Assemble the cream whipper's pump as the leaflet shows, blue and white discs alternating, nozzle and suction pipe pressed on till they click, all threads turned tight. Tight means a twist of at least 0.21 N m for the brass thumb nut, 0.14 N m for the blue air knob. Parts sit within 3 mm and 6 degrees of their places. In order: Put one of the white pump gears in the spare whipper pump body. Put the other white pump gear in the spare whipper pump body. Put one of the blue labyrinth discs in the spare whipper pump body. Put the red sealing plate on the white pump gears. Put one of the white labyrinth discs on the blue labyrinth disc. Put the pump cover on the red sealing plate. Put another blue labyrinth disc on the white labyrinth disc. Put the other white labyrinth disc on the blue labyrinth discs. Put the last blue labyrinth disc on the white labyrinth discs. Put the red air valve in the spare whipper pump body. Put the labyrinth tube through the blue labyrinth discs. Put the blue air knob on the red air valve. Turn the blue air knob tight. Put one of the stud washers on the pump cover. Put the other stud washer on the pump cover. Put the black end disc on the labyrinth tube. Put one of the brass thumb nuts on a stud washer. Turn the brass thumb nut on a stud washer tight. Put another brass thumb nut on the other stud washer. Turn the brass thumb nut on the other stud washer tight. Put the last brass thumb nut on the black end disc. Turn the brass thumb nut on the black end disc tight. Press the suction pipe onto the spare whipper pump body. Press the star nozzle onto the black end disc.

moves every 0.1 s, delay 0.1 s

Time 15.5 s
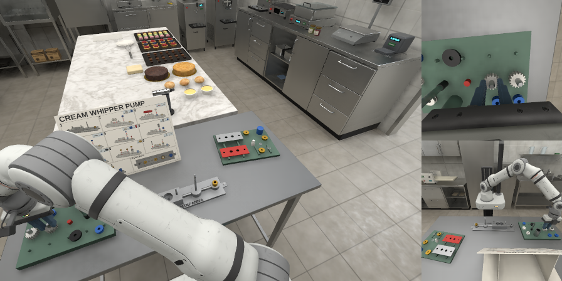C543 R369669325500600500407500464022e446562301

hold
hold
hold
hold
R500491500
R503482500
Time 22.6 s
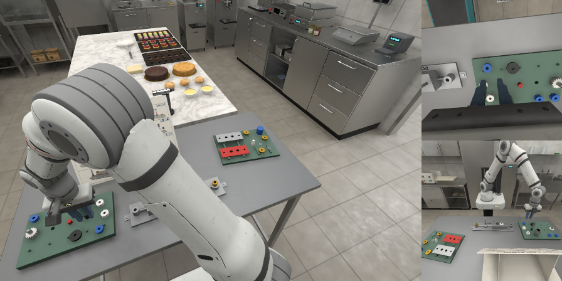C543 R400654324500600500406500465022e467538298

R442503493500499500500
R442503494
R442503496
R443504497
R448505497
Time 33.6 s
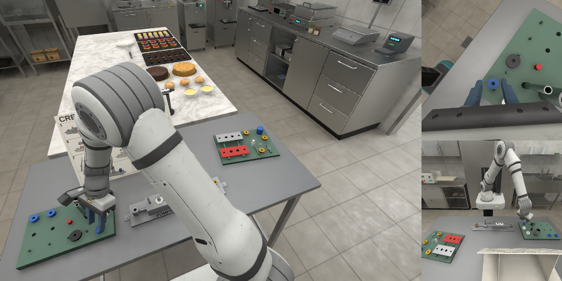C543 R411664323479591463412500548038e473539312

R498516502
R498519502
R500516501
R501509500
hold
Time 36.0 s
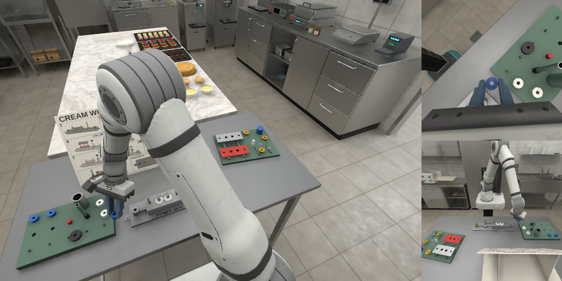C543 R430658333488591459404500528025e483534315

R550483523500484500500
R551484523500484499500
R550484524500484499500
R550484524500484499500
R551483524500484500500
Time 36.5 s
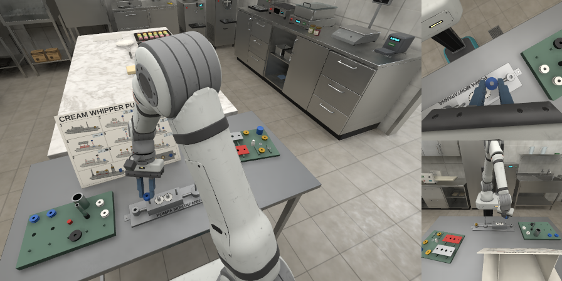C543 R456649345499590457400500501024e496530317

R551484524500484499500
R550484524501483499500
R548485524501482499500
R545487522500483499500
R539491519500485499500
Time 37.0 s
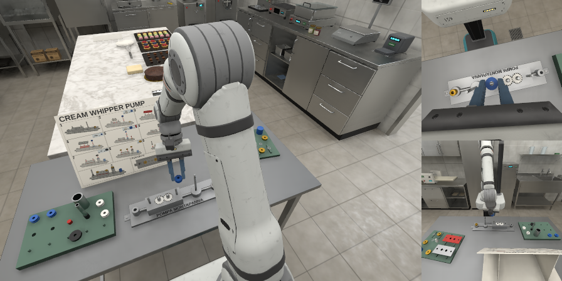C543 R481641357512591459404500471024e505527318

R528497514500491500500
R519502510
R510506505
R503508502
hold
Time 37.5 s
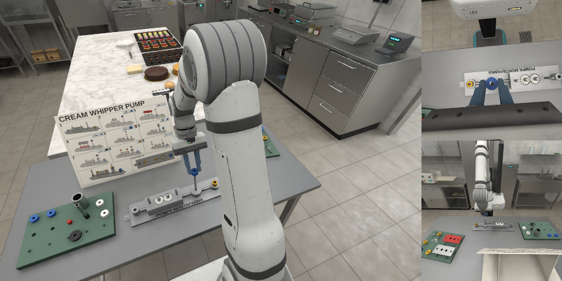C543 R490643361515590460407500464024e508528320

R500502500
hold
R500500500
hold
R500502500
R500504501
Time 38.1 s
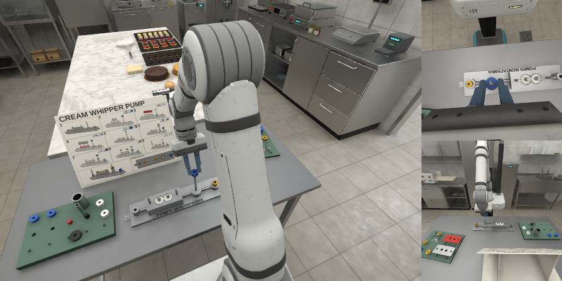C543 R490643362515591460407500464024e508528320

R500505501
R500505501
R500505500
R500506500
R500506500
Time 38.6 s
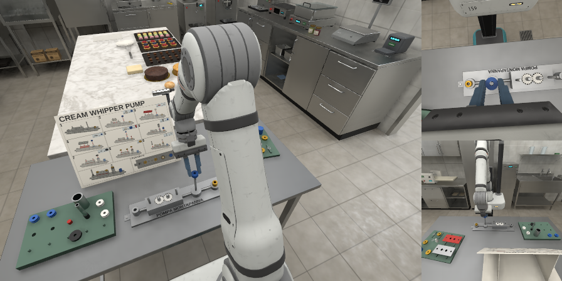C543 R490646362515591460407500464024e507529322

R500505499
R500505499
R500505500
R500505500
R500505500
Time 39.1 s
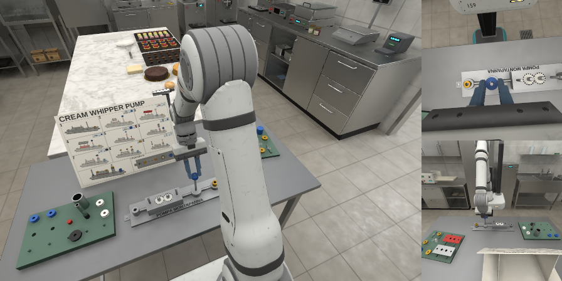C543 R490649362515591460407500464024e507530324

R500505500
R500506500
R500506500
R500505500
R500505500
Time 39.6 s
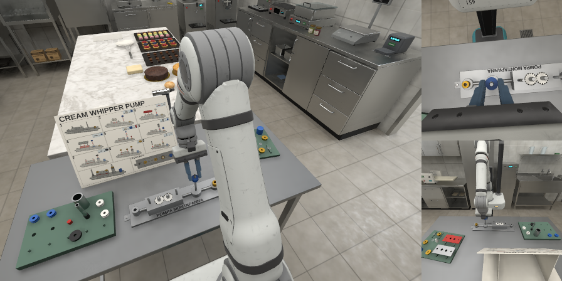C543 R490652362515590460407500464024e506531325

R500505500
hold
hold
hold
R500510500
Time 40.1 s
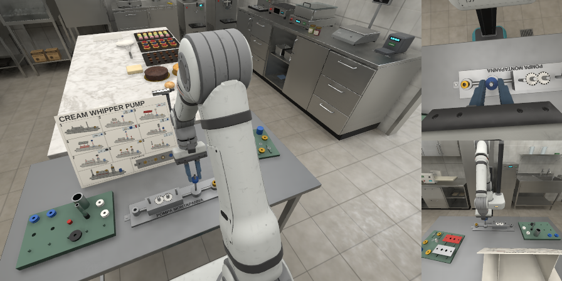C543 R490653362515591460407500464024e506532326

R500520500
R500526500
R500526500
R501520500
R500513500
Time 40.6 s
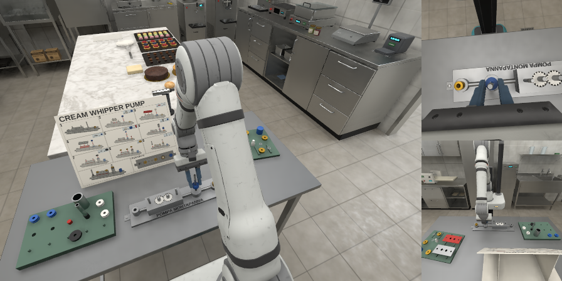C543 R490665362515590460407500464024e503537333

R500508500
R500507499
R500506500
R500505500
R500503500
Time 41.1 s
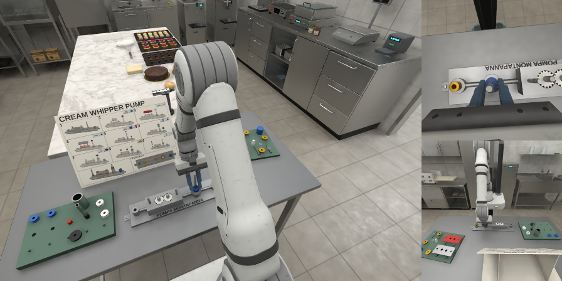C543 R490669362515590460407500464024e502539335

hold
hold
R500500500500500500511
hold
hold
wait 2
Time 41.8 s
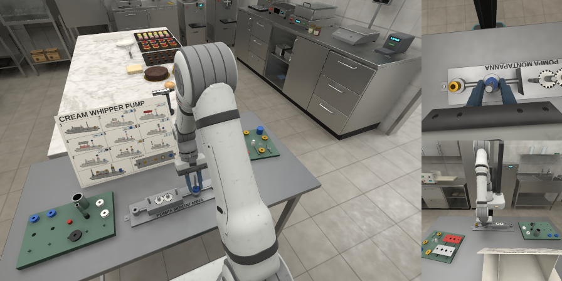C543 R490669362515591460407500464035e502539335

hold
R501494500
R501485500
R501470500
R502459502500501499533
R507463507501505499500
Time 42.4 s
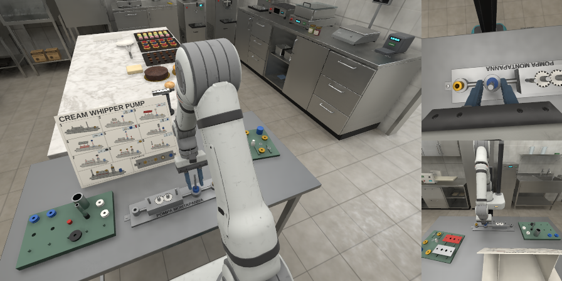C543 R490660362515591460407500464035e505534329

R511474513503510499500
R512487516504515498500
R512495516504517497500
R513501517504518497500
R514504520505519497500
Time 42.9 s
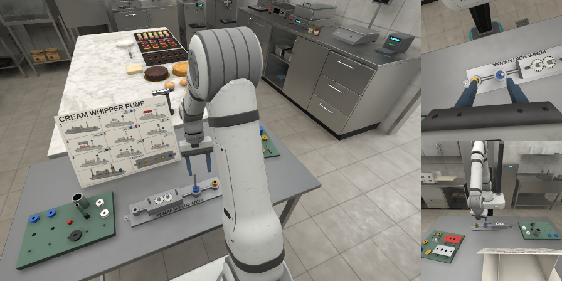C543 R495651369510592463401505486068e511531328

R516505521505519497500
R515505520505519498500
R515505520505518498500
R516505521505518497500
R516505521505519497500
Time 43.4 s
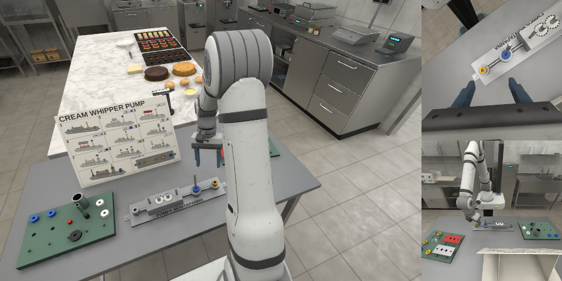C543 R503654380502595469402509520068e516534332

R516505521505519497500
R516504520505518497500
R516504520505518497500
R516504521505518498500
R517505521505519498500
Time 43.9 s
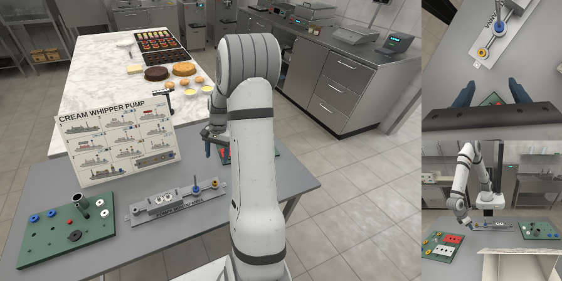C543 R511656391498597477415510552068e521536336

R517505521505519497500
R516504521505519497500
R516505521505518497500
R517505521505518497500
R517505521505518497500
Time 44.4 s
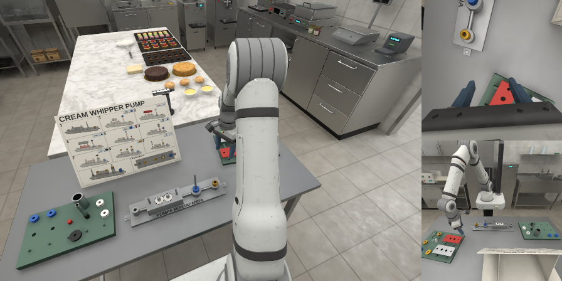C543 R520659402496599487438508578068e525539340

R516504520505519497500
R516504519506519497500
R514504518506518498500
R512504516505517498500
R511506514504516498500
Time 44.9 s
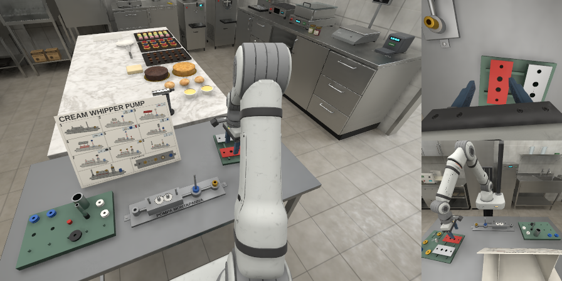C543 R528661412498600497468502595068e528542343

R510510511503510498500
R508512509
R504508506
R502503502
R500500499500500500500
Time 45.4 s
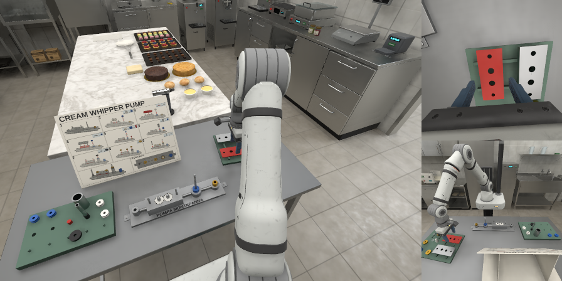C543 R532666416500600500479500598068e530545346

hold
R500501500
R499508500
R498516499
R498518498
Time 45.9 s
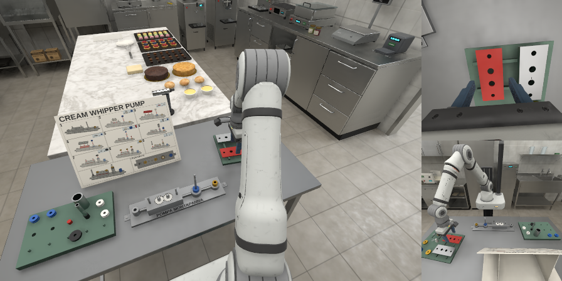C543 R532668416500600500480500598068e529546348

R499515499
R499508499
hold
R500500500
R500500500500500500480
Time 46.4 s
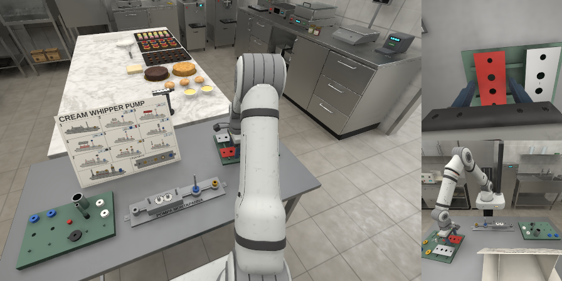C543 R531673416500600500480500598068e529548349

hold
hold
hold
hold
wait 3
R500494500500500500490
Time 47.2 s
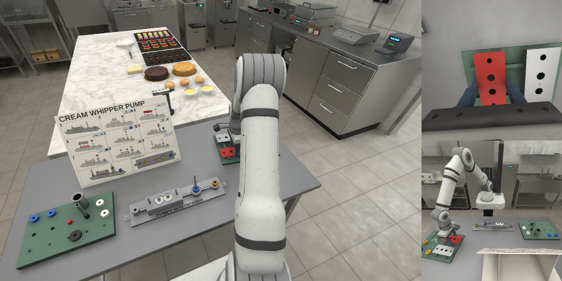C543 R531673416500600500480500598055e529548349

R498488499
R486483491
R472482483500499500500
R462483476500498500500
R457487473500497500500
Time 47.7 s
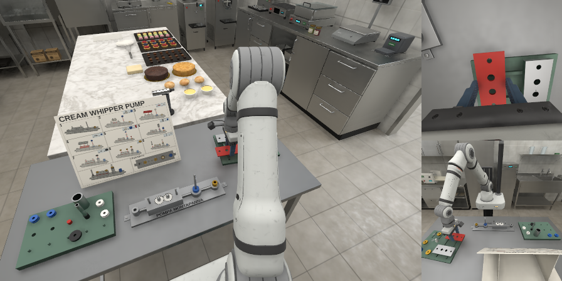C543 R521666410500600500478500598055e524541343

R456490472499497500500
R455491472499497500500
R455491473500497501500
R455492473500497501500
R455492472
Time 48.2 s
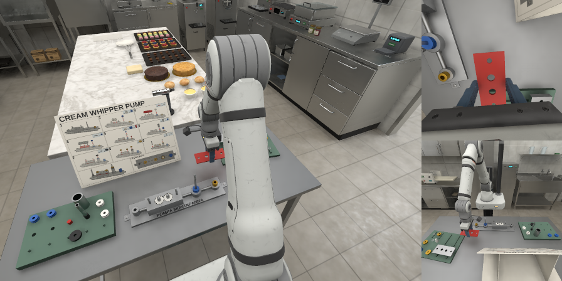C543 R498661396500600500473500596055e513534333

R455492472499498500500
R455491472500497500500
R456491473500497501500
R456491472500497501500
R455491472
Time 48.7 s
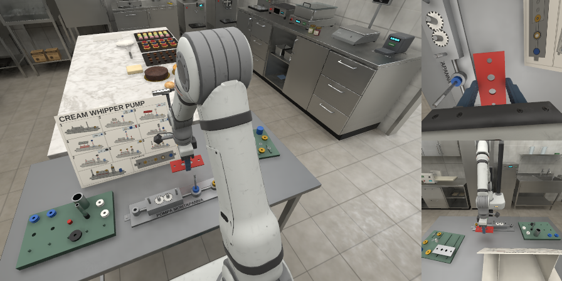C543 R475656381500600500469500595055e503530323

R455492472499497500500
R455493473499497500500
R457494474500497501500
R461496476500497501500
R472501483
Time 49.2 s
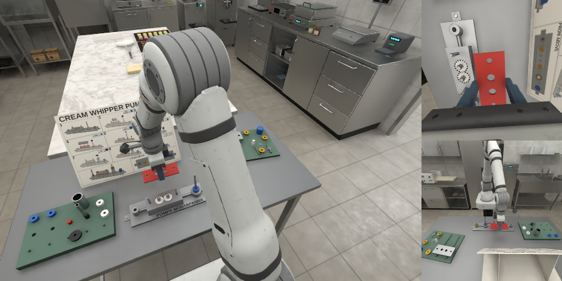C543 R452653367500600500464500593055e495529315

R484506490
R493506496
hold
hold
hold
